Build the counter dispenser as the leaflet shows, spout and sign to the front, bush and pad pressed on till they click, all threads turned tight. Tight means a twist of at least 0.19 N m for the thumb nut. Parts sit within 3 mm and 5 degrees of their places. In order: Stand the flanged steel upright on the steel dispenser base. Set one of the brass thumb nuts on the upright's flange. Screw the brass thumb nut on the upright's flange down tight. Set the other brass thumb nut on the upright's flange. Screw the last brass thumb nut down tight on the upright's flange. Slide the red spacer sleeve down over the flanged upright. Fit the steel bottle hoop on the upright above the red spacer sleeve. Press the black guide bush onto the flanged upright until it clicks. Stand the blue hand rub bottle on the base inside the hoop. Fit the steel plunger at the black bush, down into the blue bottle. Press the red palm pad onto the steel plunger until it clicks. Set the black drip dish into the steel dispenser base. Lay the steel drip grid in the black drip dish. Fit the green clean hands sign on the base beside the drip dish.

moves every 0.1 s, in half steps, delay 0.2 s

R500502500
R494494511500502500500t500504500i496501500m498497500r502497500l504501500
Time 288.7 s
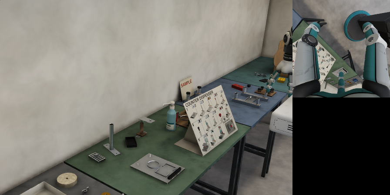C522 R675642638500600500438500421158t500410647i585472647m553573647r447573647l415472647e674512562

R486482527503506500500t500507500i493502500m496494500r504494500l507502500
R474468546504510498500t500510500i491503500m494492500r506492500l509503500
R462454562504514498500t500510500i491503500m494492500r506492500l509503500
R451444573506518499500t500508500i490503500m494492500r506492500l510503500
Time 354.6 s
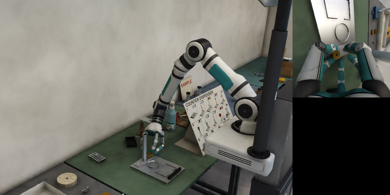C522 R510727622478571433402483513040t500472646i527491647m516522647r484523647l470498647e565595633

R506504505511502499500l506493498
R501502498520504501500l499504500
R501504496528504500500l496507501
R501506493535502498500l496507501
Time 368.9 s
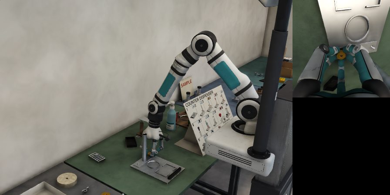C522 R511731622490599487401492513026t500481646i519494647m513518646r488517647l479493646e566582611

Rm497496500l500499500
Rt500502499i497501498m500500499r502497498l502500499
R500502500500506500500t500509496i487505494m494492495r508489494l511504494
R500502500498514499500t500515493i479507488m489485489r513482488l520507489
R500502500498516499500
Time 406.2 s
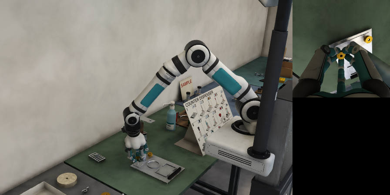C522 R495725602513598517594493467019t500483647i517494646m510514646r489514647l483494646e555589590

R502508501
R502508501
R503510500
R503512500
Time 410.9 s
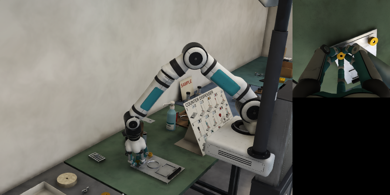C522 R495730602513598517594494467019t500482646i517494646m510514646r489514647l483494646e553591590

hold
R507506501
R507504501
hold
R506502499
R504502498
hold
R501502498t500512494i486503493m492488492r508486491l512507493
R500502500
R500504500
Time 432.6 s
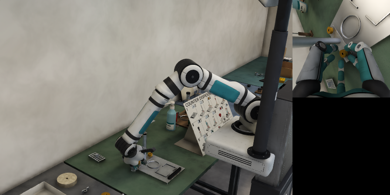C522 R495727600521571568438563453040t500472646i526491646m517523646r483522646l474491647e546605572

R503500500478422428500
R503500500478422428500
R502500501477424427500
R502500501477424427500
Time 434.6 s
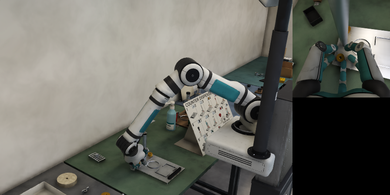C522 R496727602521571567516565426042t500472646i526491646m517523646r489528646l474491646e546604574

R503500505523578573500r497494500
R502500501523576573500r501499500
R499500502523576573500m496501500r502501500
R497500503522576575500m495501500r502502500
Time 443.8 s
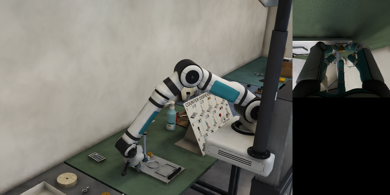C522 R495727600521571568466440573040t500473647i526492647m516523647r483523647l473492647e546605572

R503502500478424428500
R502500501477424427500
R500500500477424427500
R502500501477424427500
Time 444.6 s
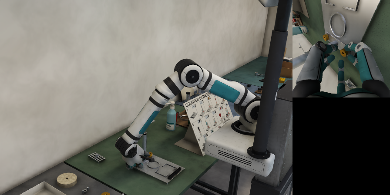C522 R495727600520571567409540486040t500472647i526492647m516523647r483523647l473492647e546605572

R502500501477424427500
R502500501478424428500
R503500500478422428500
R503502500477422427500
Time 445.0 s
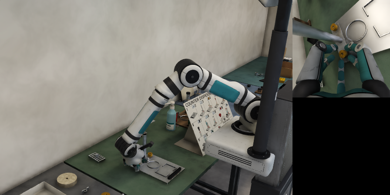C522 R495727600521571567463569438040t500472647i526492647m516523647r483523647l473492647e546605572

R502500501477424427500
R502500501478424428500
R502500501478424428500
R503500500477424427500
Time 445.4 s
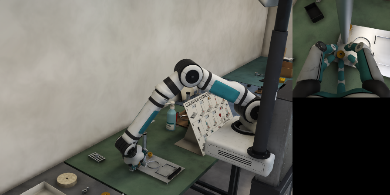C522 R495727600521571567539557427040t500472647i526492647m516523647r483523647l473492647e546605572

R502502501477424427500
R502502501478424428500
R502500504482434439500
R507500513489464466500
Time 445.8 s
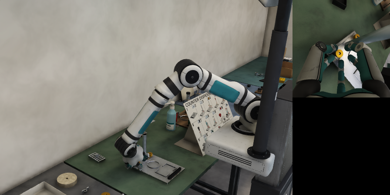C522 R495728600522571567591510460040t500472647i526492647m516523647r483523647l473492647e545605572

R508500519500500500500
R506502512511540537500
R505502507518566564500l502499500
R505502507523576573500l503498500
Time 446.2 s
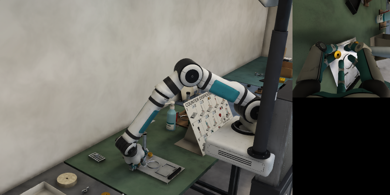C522 R496727601521571567597494476040t500472647i526492647m516523647r483523647l471493647e546605573

R503500505525578574500l504497500
R503500503523578573500
R500500503523578573500r499498500l502500500
R497502503522578575500l500501500
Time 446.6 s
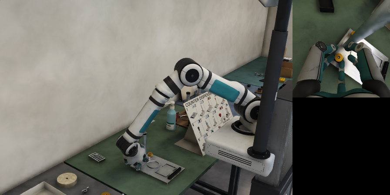C522 R496728602521571567560545434041t500472647i526492647m516523647r485525647l473491647e546604574

R497502503523576576500r496496500
R499500504525576574500r493495501
R501502506523578573500r493493501
R502502507523578573500r495493500
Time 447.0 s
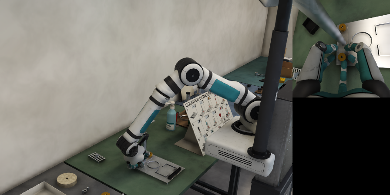C522 R496727601520571567487570430042t500472647i526492647m516523647r489528646l474491647e546604573

R500500503523578573500r497496500
R500500503523576573500r500499500
R499502504523576573500m493503501r501501500
R499502504525576574500m491505501
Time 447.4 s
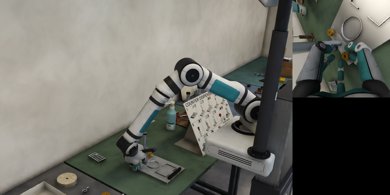C522 R496727602521571567421553469041t500472647i526492647m523519646r482521647l474491647e546604574

R499502507525578574500m490506501
R502502507523578573500
R502500501523576573500
R499500502523576573500m501499500
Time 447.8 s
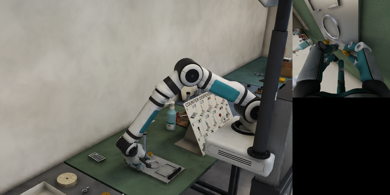C522 R496728602521571568404503527040t500472647i527489647m516524647r483522647l474491647e546604573

R497502503522576575500
R498502506523576576500i503510500
R501502506525576574500i504512501
R502502507523578573500i502512500
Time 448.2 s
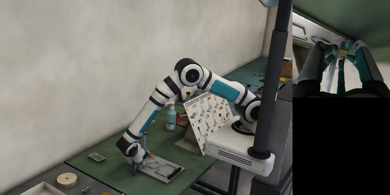C522 R496727601521571567444452568040t500472647i524483646m516523647r483522647l474491647e546604573

R502500504523578573500i500505500
R499500502523576573500i499499500
R498502506521564563500t500502500i499497500
R499502507512536536500i499497500
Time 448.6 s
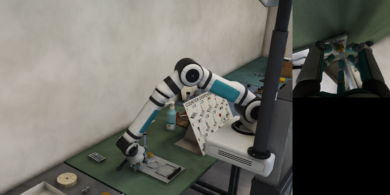C522 R496727601521571567519429568041t500470647i528495647m516523647r483522647l474491647e546604573

hold
Rt500503500
Rt500504499
R505502507501500498500
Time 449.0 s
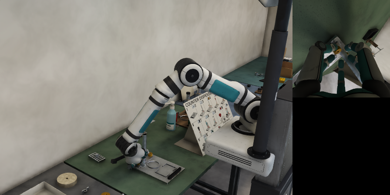C522 R496727602521571567549433556041t500470647i527492647m516523647r483522647l474491647e546604573

R504502501
R502502491
R499502486497488487500t500504499
R500502490489458460500t500504499
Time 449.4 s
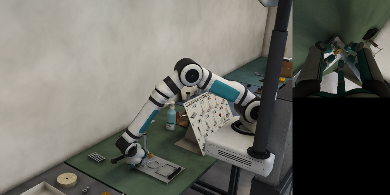C522 R496727601521571567549433555041t500471647i527492647m516523647r483522647l474491647e546604573

R501502496481434438500t500501500
R501500498478424428500t500498500
R500500500477424427500
R502500501477424427500
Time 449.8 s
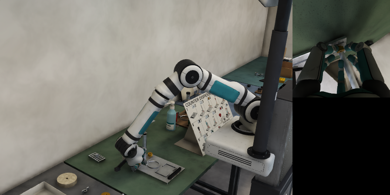C522 R495728600521570568505430571038t500475646i527492647m516523647r483522647l474491647e545605572

R502502501478424428500
R503500500478424428500
R503500500477424427500
R502500501477424427500
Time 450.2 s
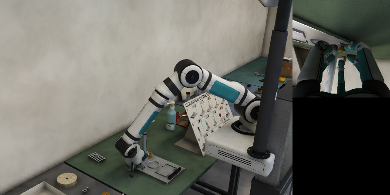C522 R495728600521570568433459562040t500472646i527492647m516523647r483522647l474491647e546605572

R502502501477424427500
R502500501477424427500
R502500501479424428500
R502500501479424428500
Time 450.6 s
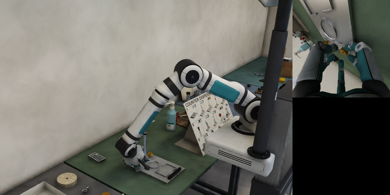C522 R495728600521571567402514516040t500472646i527492647m516523647r483522647l474491647e546605572

R503502500477424427500
R503500500477424427500
R502500501478422428500
R502500501478422428500
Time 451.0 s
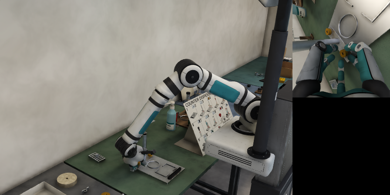C522 R495728600521571567430559459040t500472646i527492647m516523647r483522647l474491647e546605572

R502500501477424427500
R502500501477424427500
R502502501478424428500
R503500500478424428500
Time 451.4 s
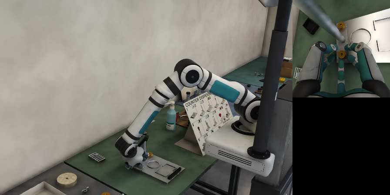C522 R495727600521571567501568427040t500472646i527492647m516523647r483522647l474491647e546605572

R503500500477424427500
R502500501477424427500
R502502501478422428500
R502500501478422428500
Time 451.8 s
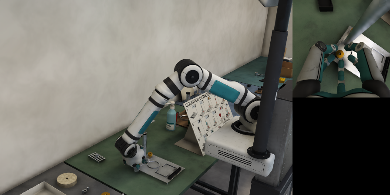C522 R495728600522571567571536439040t500472646i527492647m516523647r483522647l474491647e546605572

R502500504481436438500
R506500515489466466500
R508502519500500500500
R506500512511538537500
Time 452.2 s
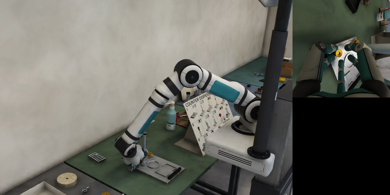C522 R495728600522571567597489481040t500472646i527492647m516523647r483522647l474491647e545605572

R506502508519564562500
R505502507523574570500
R503502505523576573500
R502500504523578573500l504499499
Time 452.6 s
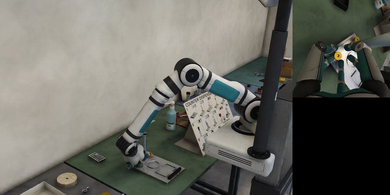C522 R496728602521571567586519453040t500472646i527492647m516523647r483522647l471492647e546604573

R502500501522576572500l501500500
R499500502522576572500r497497500
R499502504523576573500r494495500
R498502506524576571500r492494501
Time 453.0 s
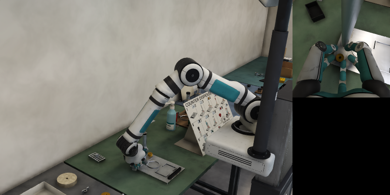C522 R497728602521571567529561426041t500472646i527492647m516523647r489527646l474491647e546604574

R502502507523576570500r492492500
R503502505523574570500
R502500501523574570500r500498500
R499500502517552552500r502501500
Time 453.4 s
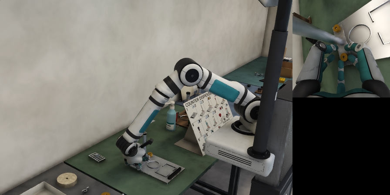C522 R496728602521571567454568442041t500472646i527492647m518522647r482522647l474491647e546604574

R497502503508524525500m496502499r502502500
hold
Rm494504500
R499500504m493505501
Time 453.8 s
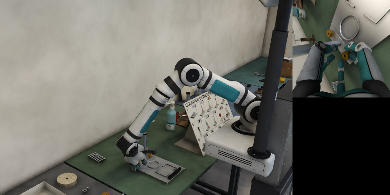C522 R496728602521571567422554468040t500472646i527492647m523518646r483522647l474491647e546604573

R497500497500498500500m492505501
R493500487m491506501
R493502487496500499500m491506500
R498502496487502500500m494503500
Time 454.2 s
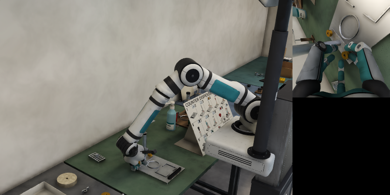C522 R496728601521571567422553467040t500472646i527492647m520521646r483523647l474491647e546604573

R502504504477502499500m501499500
R502504507469504500500m503498500
R504506508465504502500
R502506507463502504500m502499500
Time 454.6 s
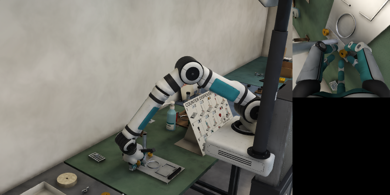C522 R495728600522578558422550462040t500472646i527492647m514524647r483523647l474491647e546603575

R505508507464502507500
R503508505464502509500
R503506505467502512500
R503506505471500513500
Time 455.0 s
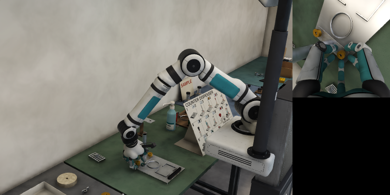C522 R496730601520592535419535453040t500472646i527492647m516523647r483523647l474491647e549597583

R503506505478500511500
R503504503487500507500
R502502501492500504500
hold
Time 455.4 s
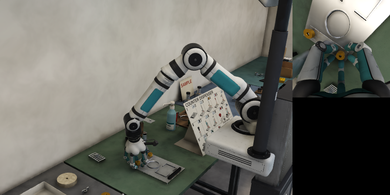C522 R496732601512598517417519448039t500472646i527492647m516522646r484522646l474491647e552592590

hold
hold
R503500500502508501500t500502500i497501500m499498500r501498500l503501500
R503500500502514501500t500504500i495501500m497496500r503496500l506502500
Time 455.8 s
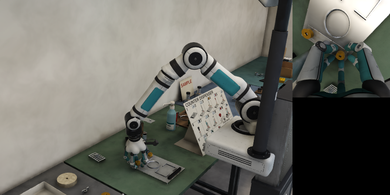C522 R495732601511598515417517447040t500472646i527492647m516522646r484522646l474491647e553591591

R503500503500510503500t500504500
R502498504497504503500t500504500i495502500m497496500r501500500l506502499
Rt500504500i495502500m497496500r500500499l506502499
Rt500504500i495502500m497496500l505502500
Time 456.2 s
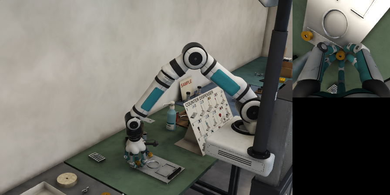C522 R495732601511598514413516453033t500476646i522493647m514519647r485521647l479493647e553591591

Rt500504500i494502500m497496500r499500500l501500500
Rt500504500i494502500m497496500l500500499
R503500500t500501500i498500499m499499499l503501499
Rt500506497i491503494m494492495r506492496l512504494
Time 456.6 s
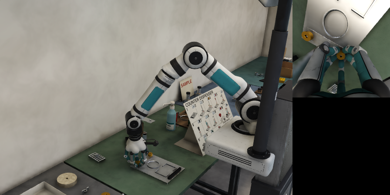C522 R495731601510599514413516453027t500480647i517495647m511515647r485521647l481494647e553591591

R502500501500506500500t500510494i485505490m491486490r510487492l519506490
R502500501502514501500t500512493i483505489m489484489r511486491l521506488
R502500501502516504500i484505490m489484488r507491494
R502500501502516504500t500512493i482506489m487482487r507489494l523506487
R502500501502516501500t500514492i480507487m485481485r507487492l525507484
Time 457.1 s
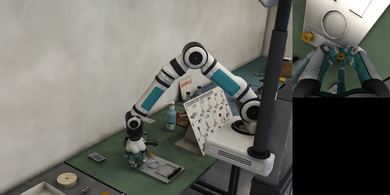C522 R496731601511599513411515458021t500482646i515495646m511515647r489516644l482495647e553591591

R502498501502516501500l525506484
R502498501503516503500m484482485l526506484
R502500501503516503500t500514491i479508486r508486491l526506483
R502498501502516501500t500515491i478508485m484482484r508485490l528506482
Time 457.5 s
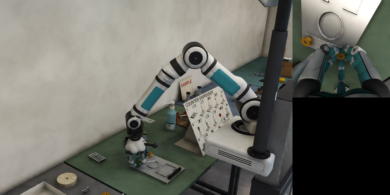C522 R496731601510599513406514469019t500483645i515495646m511513646r489516644l482495647e553591592

R502498501502516501500
R502498501503516503500r508484490l528505482
R502498501503514503500
R502498501502508501500
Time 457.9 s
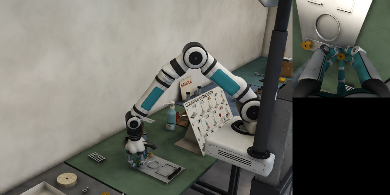C522 R496731601511599513403513481019t500483645i514495646m510513646r489516644l482495647e553591591

hold
hold
Rt500508496i489504493m492490493r504492495l515503492
Rt500501500i499500500m500499500r500499500l501500500
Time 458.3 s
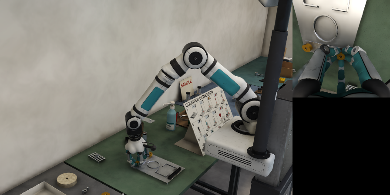C522 R495731601511599513402512487019t500483645i514495646m510513646r489516644l482495647e553591591

Rt500499500i501500500m500501500r500501500l499500500
hold
Rt500500499i500500499m500500499r499500499l500500499
Rt500499499i500500499m500500499r499500499l499499499
Rt500495499i504499499m502504499r496504500l495498499
Rt500493500i509497500m504507500r495506502l494497500
Rl495498500
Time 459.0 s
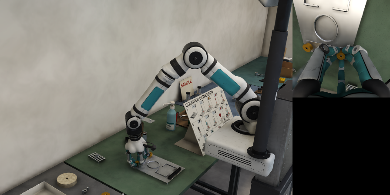C522 R495731601511598514402512487024t500480646i517495646m512515646r488517644l480494647e553591591

Rt500497501i505498501m502504501l498499500
Rr499501501
Rt500500501r500500501
Rr501499501
